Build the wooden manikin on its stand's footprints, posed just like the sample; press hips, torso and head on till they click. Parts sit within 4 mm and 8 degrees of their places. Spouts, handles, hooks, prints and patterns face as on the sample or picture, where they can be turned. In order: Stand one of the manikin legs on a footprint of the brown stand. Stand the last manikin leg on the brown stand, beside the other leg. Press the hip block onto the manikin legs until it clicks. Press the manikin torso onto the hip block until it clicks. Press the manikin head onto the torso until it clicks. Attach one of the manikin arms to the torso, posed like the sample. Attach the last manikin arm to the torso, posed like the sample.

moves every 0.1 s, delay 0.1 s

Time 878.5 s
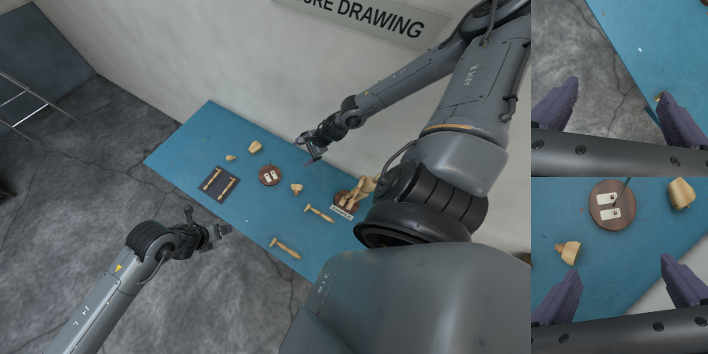C567 R538674354465593511460474588094e601544339 L456673271513597522596482523094e414591192

hold
R500498500 L499502498
R500495500500500500460 L497505495
R500489500500500500460 L493508490
R500484500500500500460 L488510484
R500481500 L484508477
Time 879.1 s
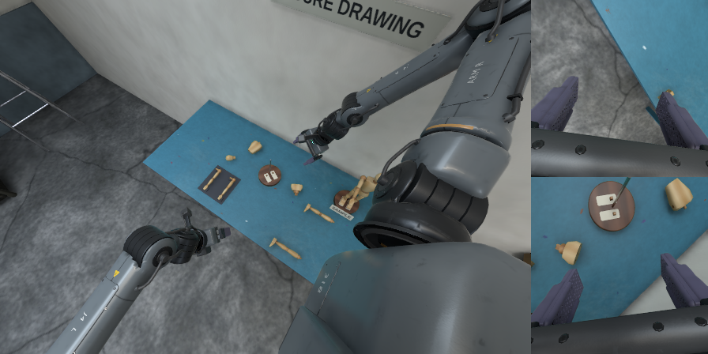C567 R538669354465593511460474588094e600539338 L453676267513597522596482523094e413592187

R500480499 L481504472
R500483499 L482498473
R500489500 L485493477
R500494501500500500460 L490490484
L494491489
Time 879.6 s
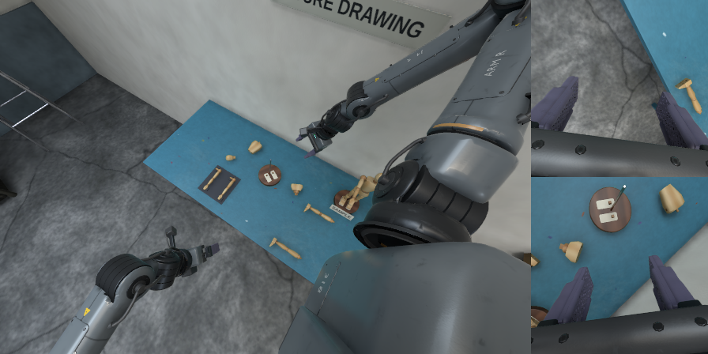C567 R538662354465593511460474588054e600532334 L444674254513597523596482523094e409590172

R500499500 L497494494
hold
hold
hold
B500504498
B498513492
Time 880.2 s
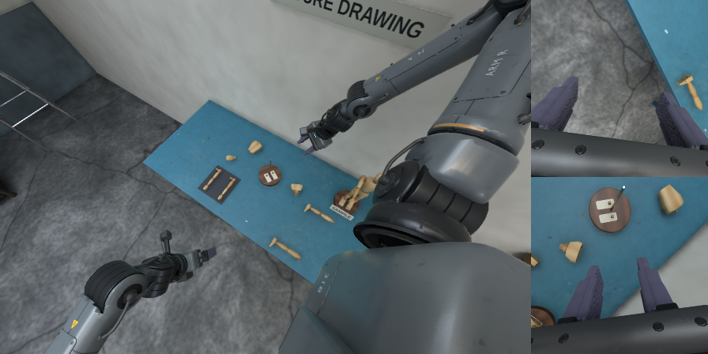C567 R538661354465593511460474588043e600532334 L444673252513597522596482523094e409589170

B497526484
B496538477
B495548471
B494555466
B494560463
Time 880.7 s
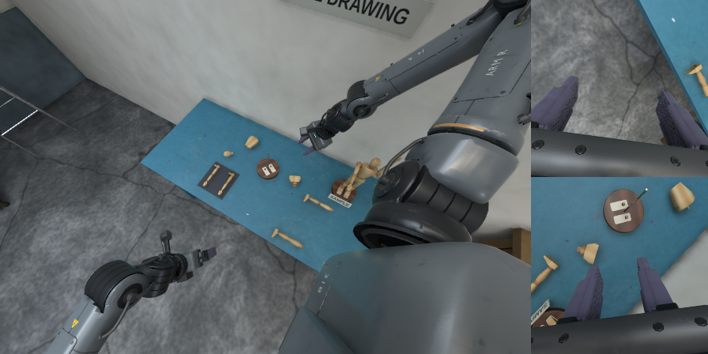C567 R538661354465593511460474588043e600532334 L444673252513597522596482523094e409589170

B494561463
B494560463
B495556466
B495549470
B496539476
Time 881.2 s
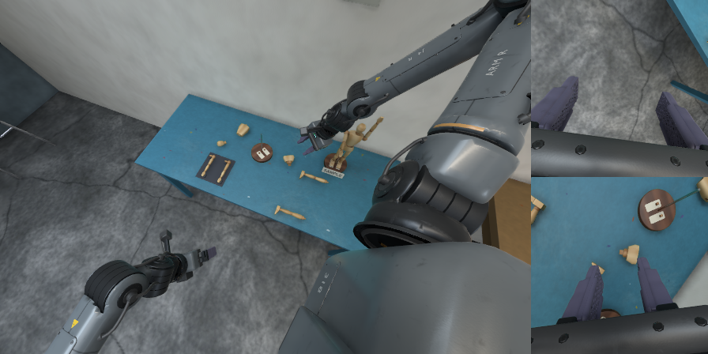C567 R538662354465593511460474588043e600532334 L444673252513597522596482523094e409589170

B497527483
B498515491
hold
hold
hold
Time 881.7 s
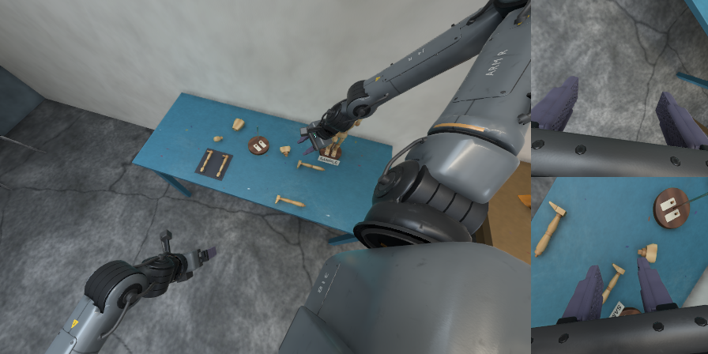C567 R538662354465593511460474588043e600532334 L444673252513597522596482523094e409589170

hold
hold
hold
hold
R498504498498503500500
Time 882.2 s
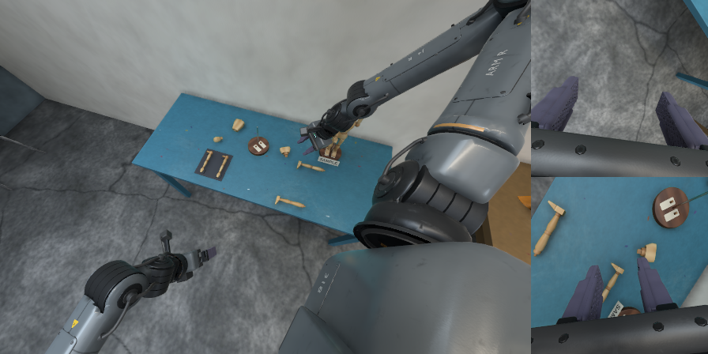C567 R538661354465593511460474588043e600532334 L444673252513597522596482523094e409589170

R495510496496507501500
R492516494493511501500
R490522491489516502500
R487527488487520502500
R487529486485523502500
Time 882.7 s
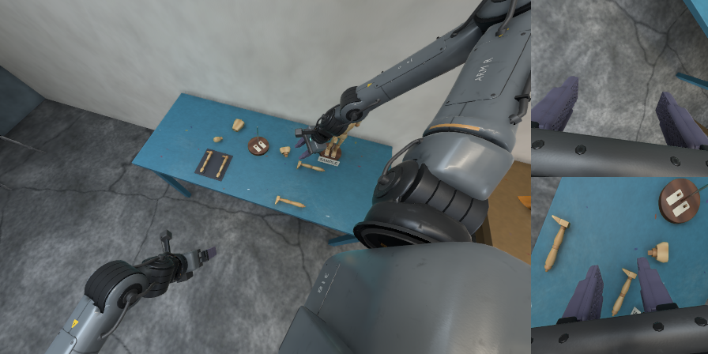C567 R534670351465593506480487597043e601545339 L444673252513597522596482523094e409589170

R487528485484524503500
R489527485484524503500
R491526485484524502500
R492524484485524502500
R493523484485524502500
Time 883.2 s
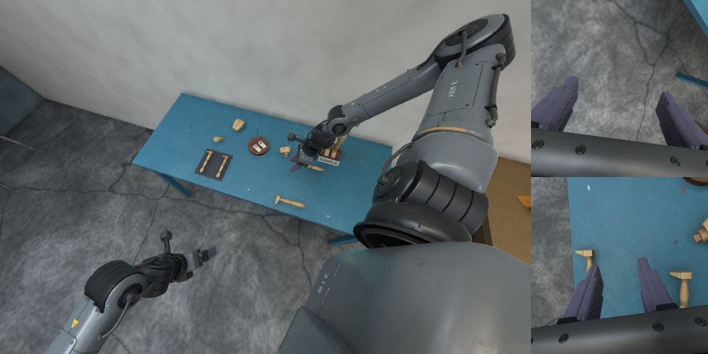C567 R528685342460592494526517595043e602563342 L444673252513597522596482523094e409589170

R494522483484524503500
R495520483484524503500
R496518484485525502500
R497517484485525502500
R498516483484524503500
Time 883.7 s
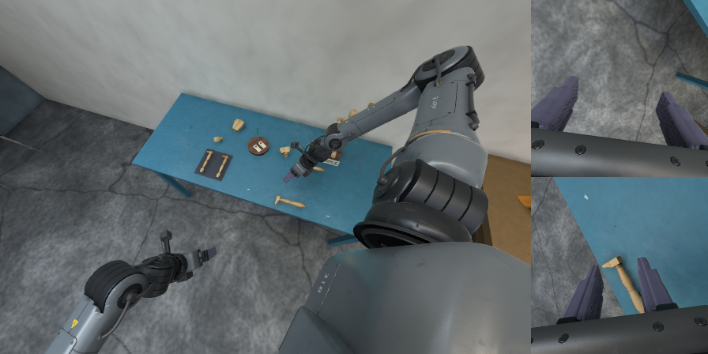C567 R525696334453587488560542568043e602573342 L444673252513597522596482523094e409589170

R500515483484524503500
R500514484485524503500
R501513484485524502500
R501511484484524502500
R503511484484524503500
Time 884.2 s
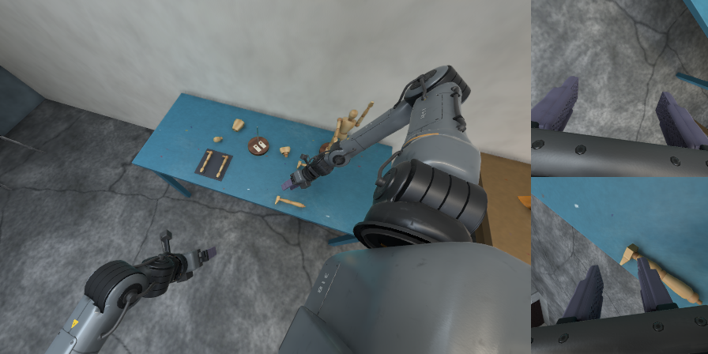C567 R525704325443581487579559519043e603582341 L444673252513597522596482523094e409589170

R504510485484524503500
R504509486485524502500
R505508486485525502500
R505507486484525503500
R506506487484524503500
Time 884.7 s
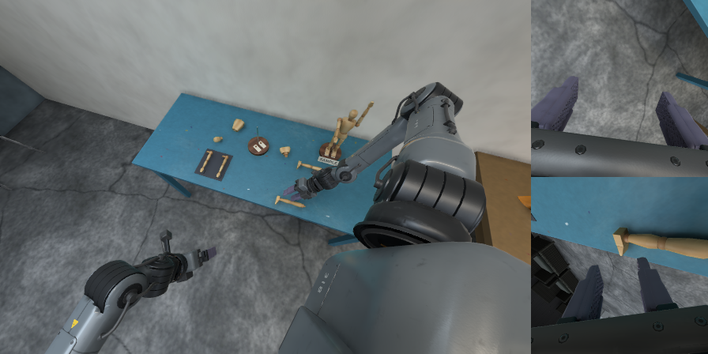C567 R527710315433574494569559458043e606592336 L444673252513597522596482523094e409589170

R507505488485524503500
R508505489485524502500
R508505490484524502500
R508504491484524503500
R508503492485524503500
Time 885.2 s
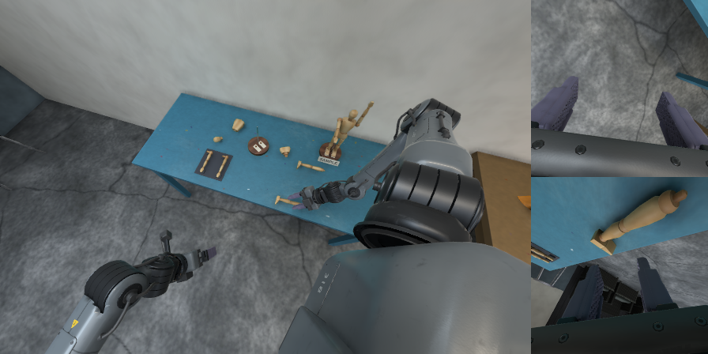C567 R531712310429571503541544420043e608598332 L444673252513597522596482523094e409589170

R509502493485524502500
R509501493484524503500
R510501495484524503500
R513500497486522502500
R517499501488520502500
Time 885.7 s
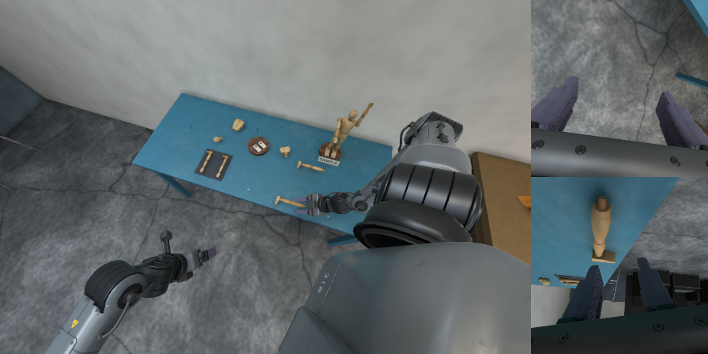C567 R537713306430570516492514401043e613602325 L444673252513597522596482523094e409589170

R519497505490515502500
R519496508493510501500
R515495510496506500500
R510496508
R505498505
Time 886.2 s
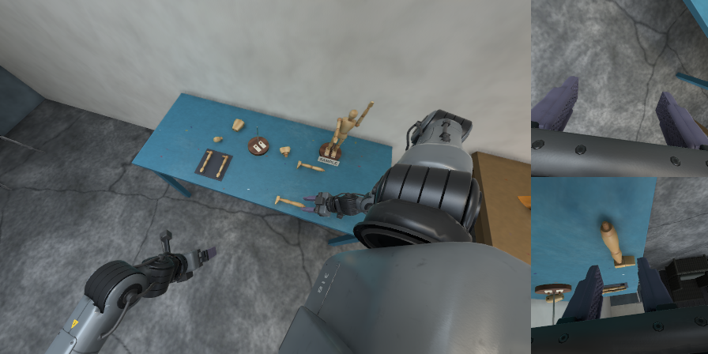C567 R545712309433571521471500404043e615598326 L444673252513597522596482523094e409589170

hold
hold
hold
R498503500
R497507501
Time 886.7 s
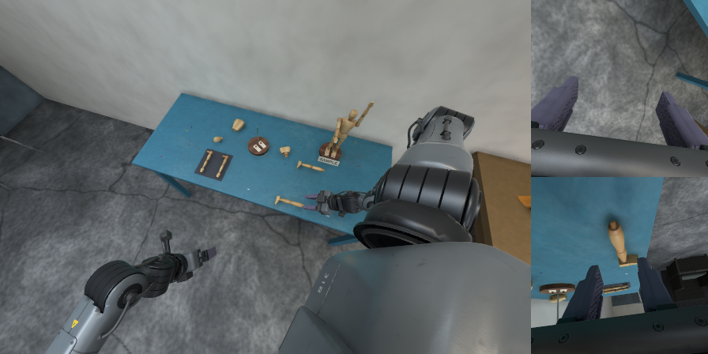C567 R547711310433571521471500404043e614597326 L444673252513597522596482523094e409589170

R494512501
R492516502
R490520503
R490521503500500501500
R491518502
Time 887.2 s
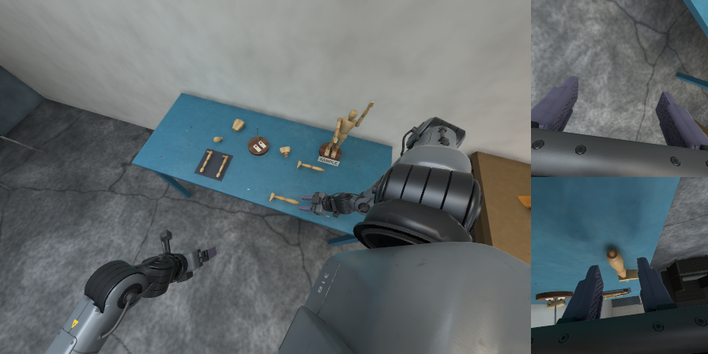C567 R542721311432570521470500404043e614606322 L444673252513597522596482523094e409589170

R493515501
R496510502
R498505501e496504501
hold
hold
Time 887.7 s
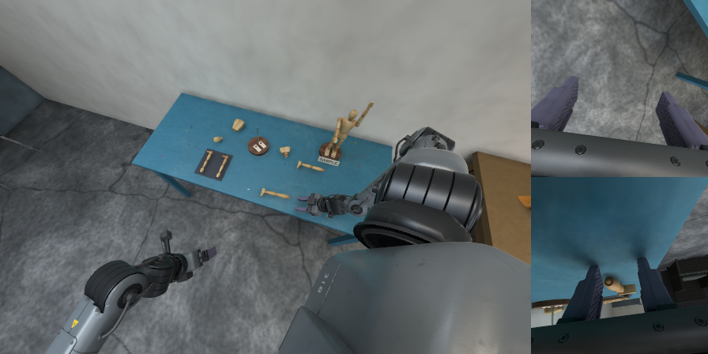C567 R540726312432570521471500404043e612610320 L444673252513597522596482523094e409589170

R500500500
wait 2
R498498501
R496496503
R493494506500499500500
R490491508
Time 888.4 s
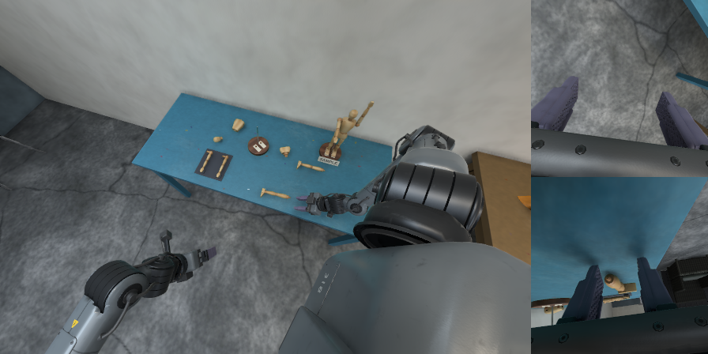C567 R538725313432571521471500404043e612609321 L444673252513597522596482523094e409589170

R487488510500499499500
R485487511500498499500
R485487512501498500500
R485489511
R486494509500499500500
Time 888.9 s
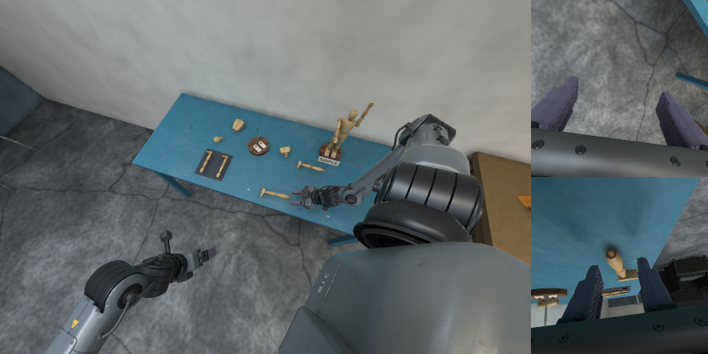C567 R530718319432571519473501404043e610604327 L444673252513597522596482523094e409589170

R486501508
R486509507500499500500
R487515504
R490517502
R492515502
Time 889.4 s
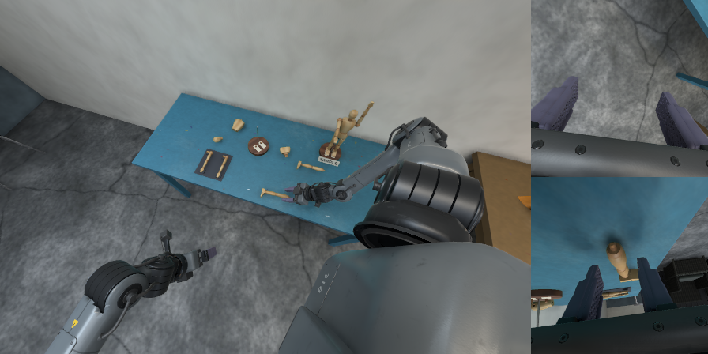C567 R523722322432571518475501403043e608608326 L444673252513597522596482523094e409589170

R495510502
R498506501
R499502500
hold
R500500501
hold
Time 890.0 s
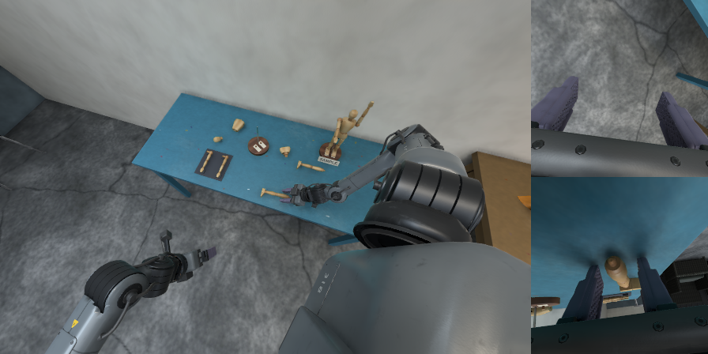C567 R521726323432571518475501403043e606612324 L444673252513597522596482523094e409589170

hold
hold
R500500500499500500500
R499499501499500500460
R499499501500500500460
R500500500500500500460
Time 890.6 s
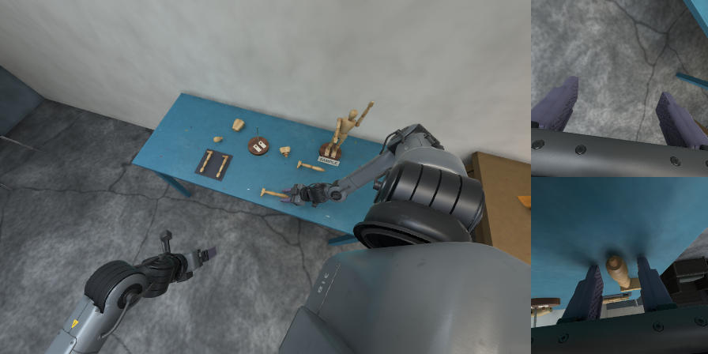C567 R521726323432571518475500403043e606612325 L444673252513597522596482523094e409589170

hold
R500500500500500500463
hold
hold
R500495500
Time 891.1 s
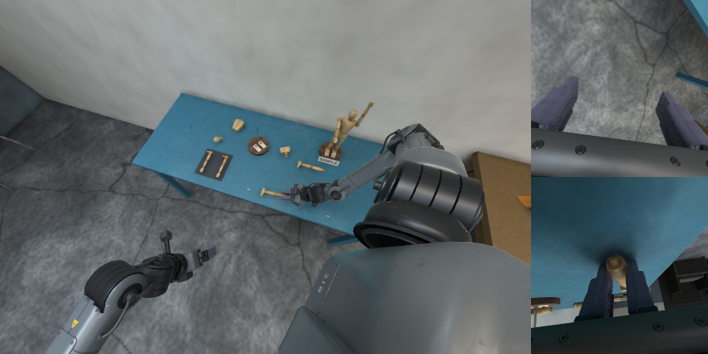C567 R521726323432571518475500403020e606612325 L444673252513597522596482523094e409589170

R500489500
R500482500
R500477501
R500479500
R500486500
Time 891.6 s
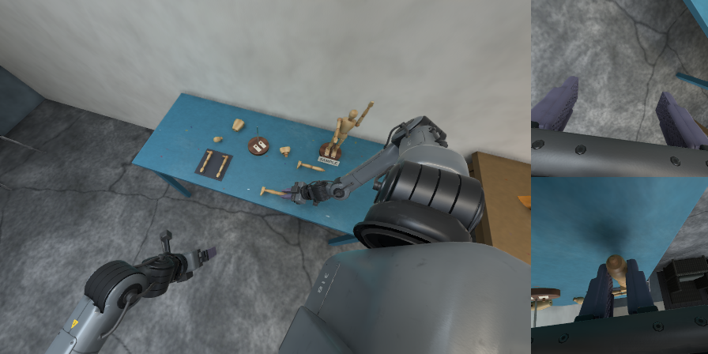C567 R521717323432571518475500403020e607604329 L444673252513597522596482523094e409589170

R500493499
hold
hold
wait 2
R499497500
R499492501500500501500
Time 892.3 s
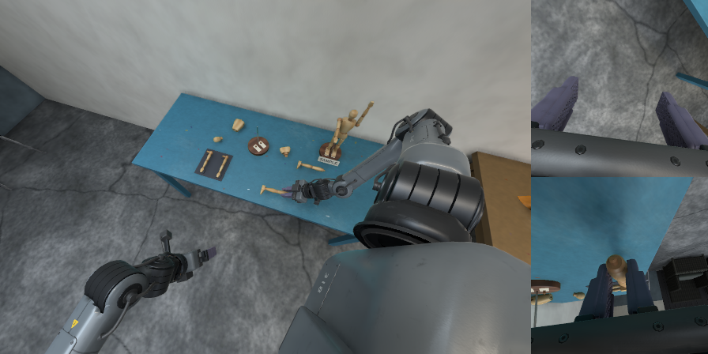C567 R521715323432571518475500403020e608603329 L444673252513597522596482523094e409589170

R499486504500501503500
R499482507500502505500
R497478513501505510500
R494475520502508515500
R493474526503510520500
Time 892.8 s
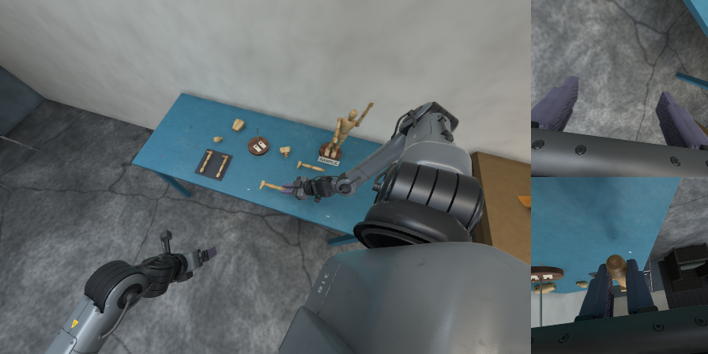C567 R520705328425562522469497405020e609599331 L444673252513597522596482523094e409589170

R492474530503512524500
R492476530503512526500
R492476530503512527500e499530481
R493477529502512527500
R493477530502511527500
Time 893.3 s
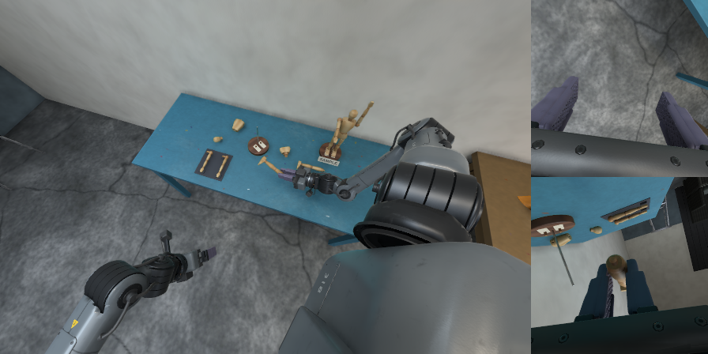C567 R516691344412522543454483413020e609612322 L444673252513597522596482523094e409589170

R494478528501511527500
R495478527500511527500
R495479527501510527500e482541463
R495480526501509527500e477543455
R497482524500509528500e468542453
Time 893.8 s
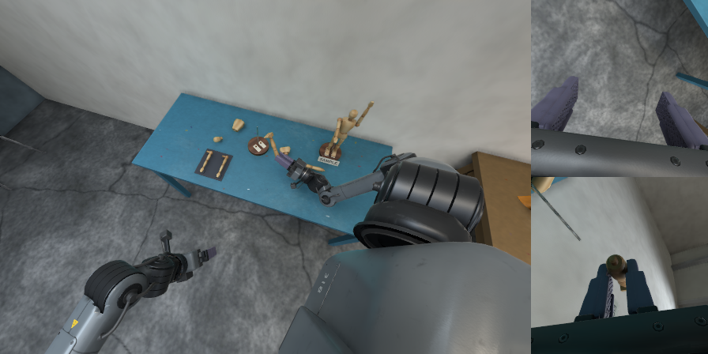C567 R512679360423476559453459422020e601634303 L444673252513597522596482523094e409589170

R498483524500509528500e457539456
R498483524500508527500e446534465
R498484523500508528500e437527471
R498485522500508528500e429520478
R498487521499507528500e424510488
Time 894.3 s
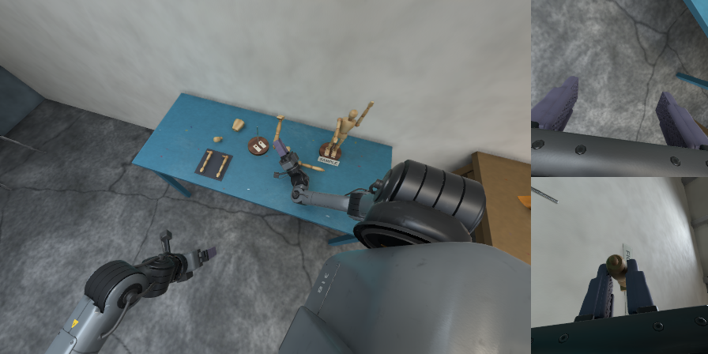C567 R511669373456443569469437428020e569651284 L444672252513597522596482523094e409589170

R499487521499507528500
R499489520500507528500
R499490519500507528500
R499492518499506528500
R500493517499506528500
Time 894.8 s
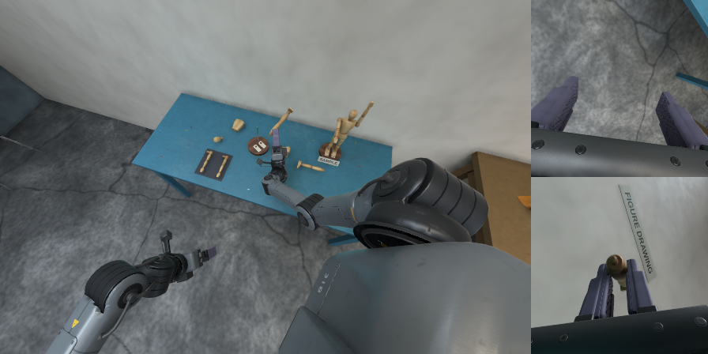C567 R510664382495431572495428431020e536648285 L444673252513597522596482523094e409589170

R501494515499506527500
R500497510500504516500
R501500504500502505500
hold
hold
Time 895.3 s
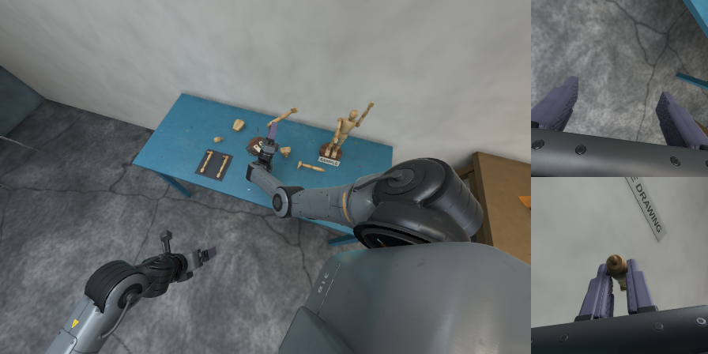C567 R510662388526436572516430431020e519640290 L444673252513597522596482523094e409589170

R499498506499502511500
R497497513499504524500
R495497515499506529500
R496499514499506528500
R497501512498505528500
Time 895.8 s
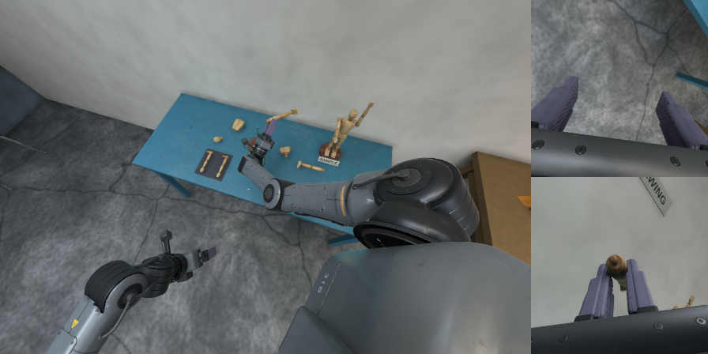C567 R509661393547447571532436431020e510633294 L444673252513597522596482523094e409589170

R496502511497505528500
R494503510497506528500
R493504510497506528500e480471513
R492505509496505528500e481471510
R492506508496505528500
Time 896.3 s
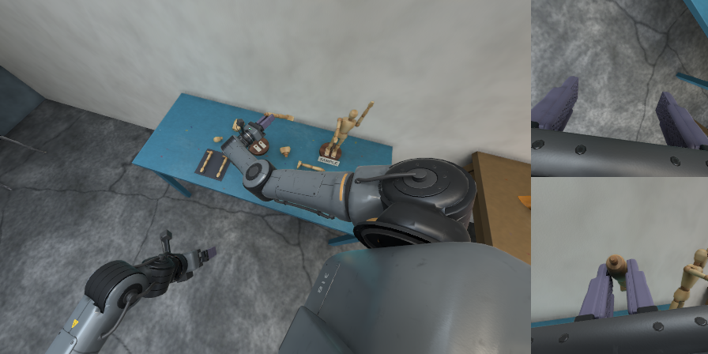C567 R506662399574484566555457428020e498618300 L444673252513597522596482523094e409589170

R490507506495505528500
R489508506494504528500
R488509505493504528500
R487510503492504527500
R486511502492503526500
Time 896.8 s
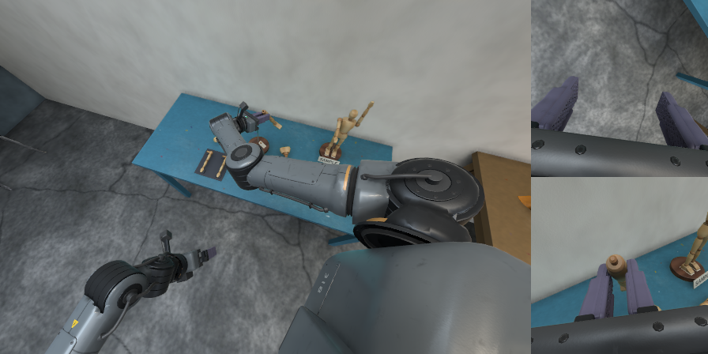C567 R500667403573537557565485426020e487599303 L444673252513597522596482523094e409589170

R485512501492502525500
R487514500492501520500
R491517499494501514500
R495520499497501509500
R498522500498500505500
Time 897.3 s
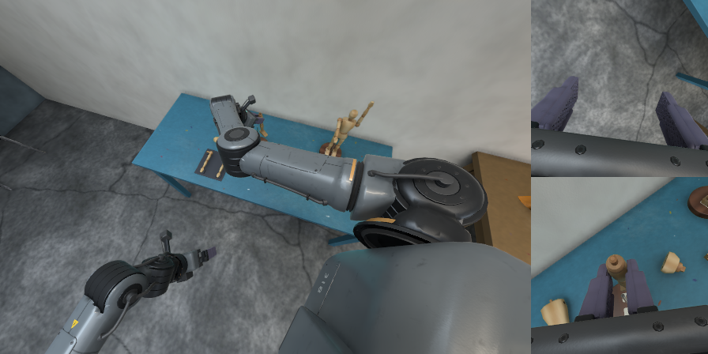C567 R493675403555569547566500424020e487592307 L444673252513597522596482523094e409589170

R500524500
R500523501
R500521500
R500518500
R500514500
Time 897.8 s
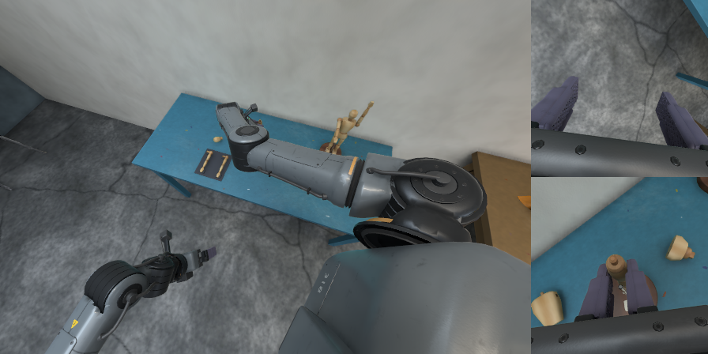C567 R493688403553571547566500425020e492598312 L444673252513597522596482523094e409589170

R500510500
R500506500
R500503500
hold
hold
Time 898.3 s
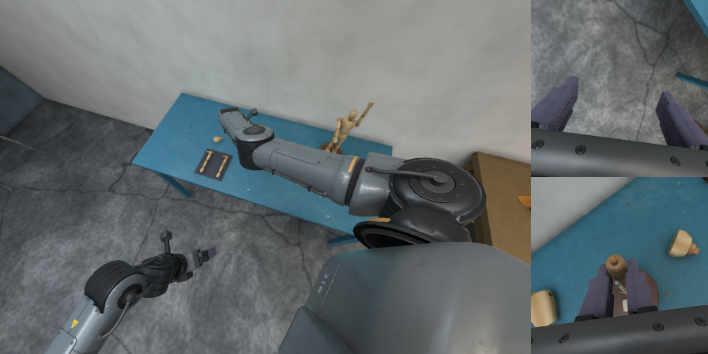C567 R493692403553571547566500425020e494600314 L444673252513597522596482523094e409589170

hold
R499503500
R499505501501499499500
R500506501
R500505500
R500505500
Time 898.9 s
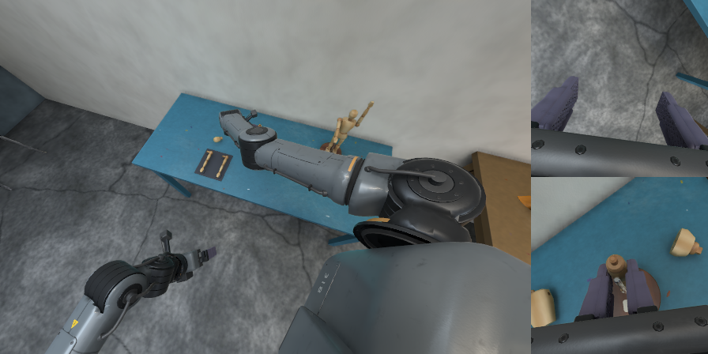C567 R493694403553570548566500425020e496602315 L444673252513597522596482523094e409589170

R500506500
R500508499
R500511498500500501500
hold
R499503499
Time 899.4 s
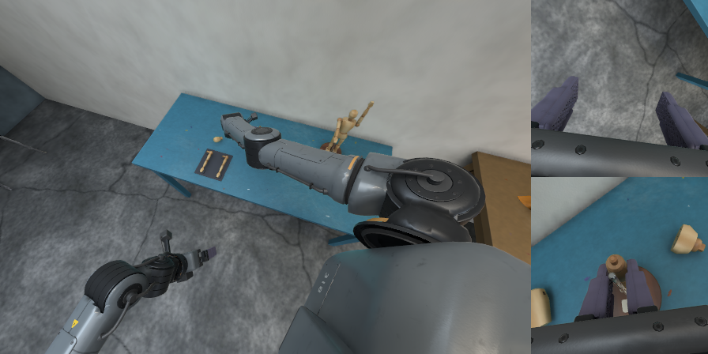C567 R493697402554570548566501425020e498604316 L444673252513597522596482523094e409589170

R500503499499500501500
hold
hold
R499502499
R499501500500500500514
hold
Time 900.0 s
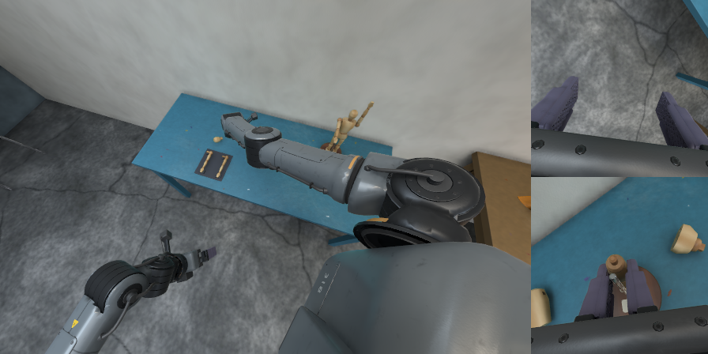C567 R493697403553570547566500425020e499604317 L444673252513597522596482523094e409589170

R500500500
hold
hold
hold
hold
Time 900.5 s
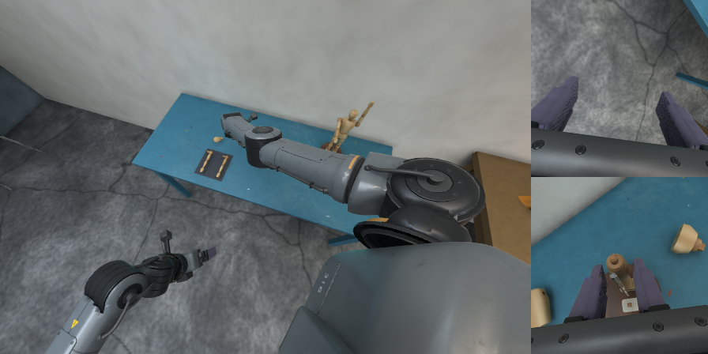C567 R493697403553570547566500425034e499604317 L444673252513597522596482523094e409589170

R498498499
R496495497
R494491495
R493486494499499499500
R495480496496497498500
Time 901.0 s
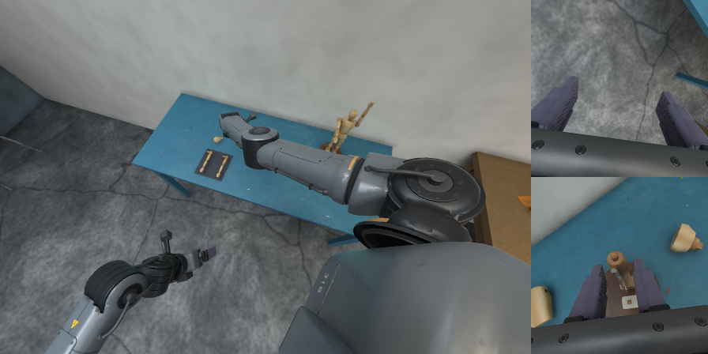C567 R491695401553570547566500425034e496602315 L444673252513597522596482523094e409589170

R500476500492494496500
R508474507488491494500
R516474511484488492508
R523477512482486491500
R527481510481485490500
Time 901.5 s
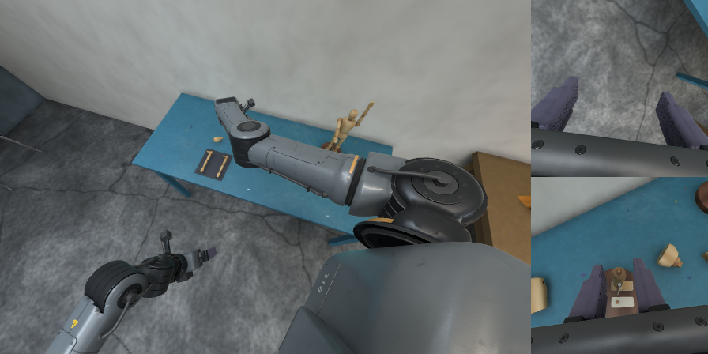C567 R495681404554574541577477440034e492593315 L444673252513597522596482523094e409589170

R530487507480485491500e510498513
R532491505480484492500
R535497502480484493500
R535503498479484494500
R536507495479484495500
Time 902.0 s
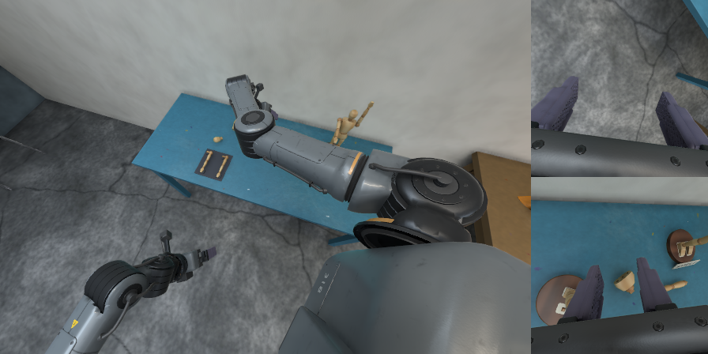C567 R510676407555578530584451476042e495593319 L444673252513597522596482523094e409589170

R537511492480483495500
R538515489480483496500
R537519486479482497500
R537522484479482499500
R536524481480482500500
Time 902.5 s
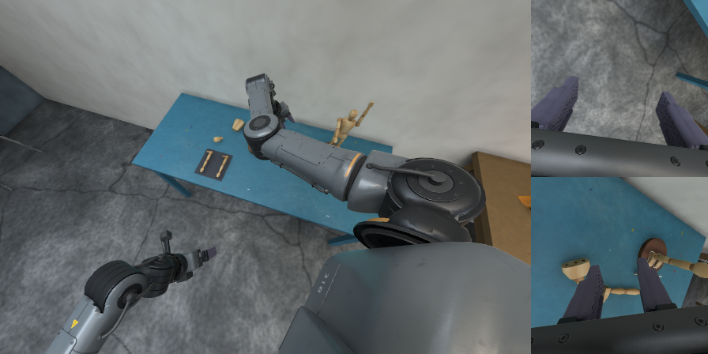C567 R531683402554583516579444525042e500600322 L444673252513597522596482523094e409589170

R534526478480482501500
R530527474480482501500e509516498
R527527472481481502500e507515495
R524528470481481504500
R519527467482481505500
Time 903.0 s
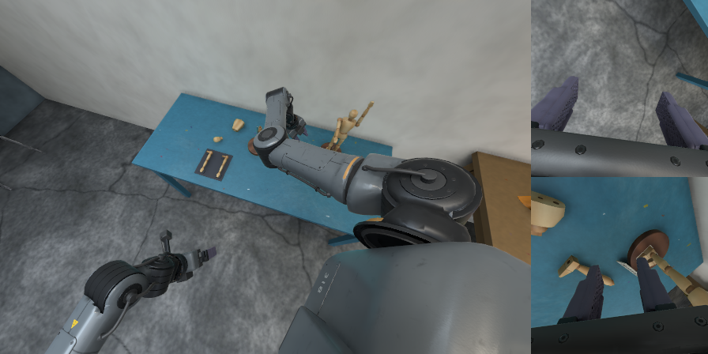C567 R550699387549587500560466572042e507613319 L444673252513597522596482523094e409589170

R514524465483481506500
R507520467484483506500
R504516472487485505500e500509491
R501510480491489504500e496503493
R499506486494493503500e496500497
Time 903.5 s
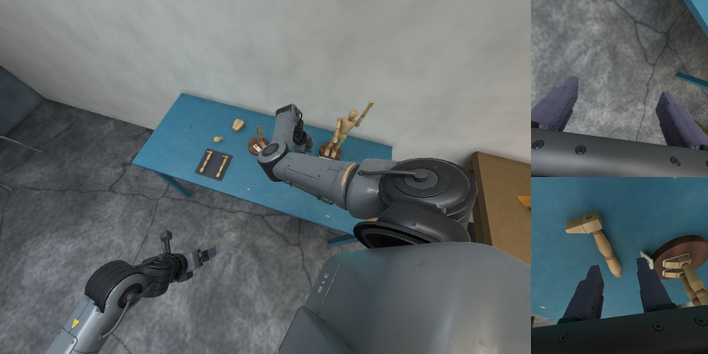C567 R556710370542590489535496594042e508620313 L444673252513597522596482523094e409589170

R499503494e498499499
R500501499
hold
hold
R501503500
R502507499
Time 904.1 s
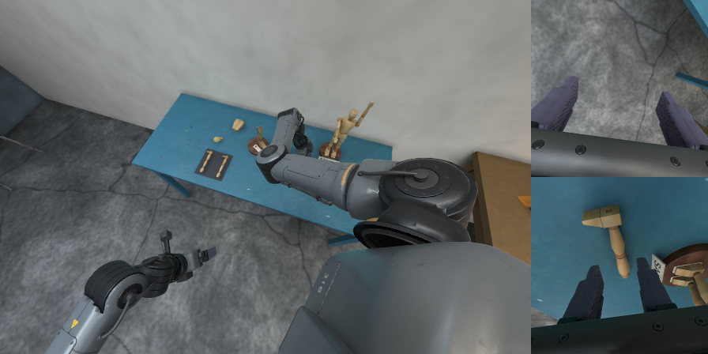C567 R556711367541591487531500595042e507619313 L444672252513597522596482523094e409589170

R504512499
R505517499
R506521498
R506523498
R505520498
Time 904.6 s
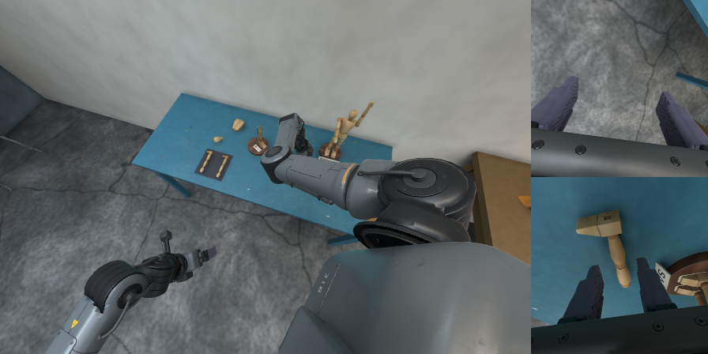C567 R558719367541590487531500595042e511622314 L444673252513597522596482523094e409589170

R504515499
R502510499
R502505500
R500502500
R500501500
